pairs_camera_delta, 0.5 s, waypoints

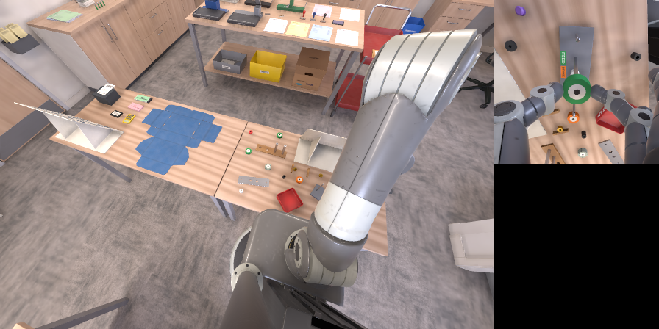R 465 121 783, -2 49 87, -63 67 -39, 34, tips 0 -30 176, 30 100 174, 0 28 178, -30 100 174. Base. Camera 1722, 0 -48 -88

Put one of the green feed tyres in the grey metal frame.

position x=+3 y=+5 z=+3 rotation rx=+0.5 ry=+0.7 rz=+0.0 grip=-15 thumb thumb_x=+0 thumb_y=+5 thumb_z=-1 middle middle_x=+0 middle_y=-6 middle_z=-1 ring ring_x=+0 ring_y=+0 ring_z=+0 | base forward=+0 left=+0 turn_left=+0.0
